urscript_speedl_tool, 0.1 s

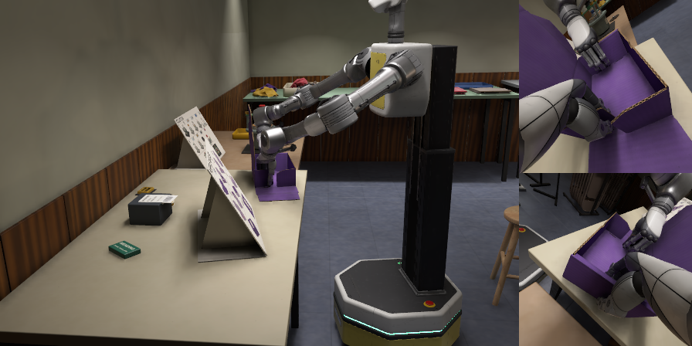R 26 579 2126, -1 100 10, 7 10 -99, 25, tips 16 36 133, 25 77 135, 6 78 135, -11 77 131. L 18 586 1905, -1 100 1, 29 1 -96, 0, tips 17 -40 134, 24 -53 135, 6 -53 133, -11 -52 131. Base. Camera 1385, -1 28 96, 100 3 0

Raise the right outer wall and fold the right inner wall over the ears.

speedl(in_tool([0.002, -0.013, -0.003, 0.00, 0.00, 0.00]), a=5) # right
rq_move(232) # right
set_thumb([0.001, 0.004, -0.011]) # right
set_index([0.000, 0.000, 0.000]) # right
set_middle([0.001, -0.001, -0.010]) # right
set_ring([0.000, -0.014, 0.009]) # right
speedl(in_tool([-0.001, 0.003, 0.000, 0.00, 0.00, 0.00]), a=5) # left
rq_move(255) # left
set_thumb([0.000, 0.000, 0.000]) # left
set_index([0.000, 0.000, 0.000]) # left
set_middle([0.000, 0.000, 0.000]) # left
set_ring([0.000, 0.000, 0.000]) # left
set_base([0.000, 0.000, 0.00])
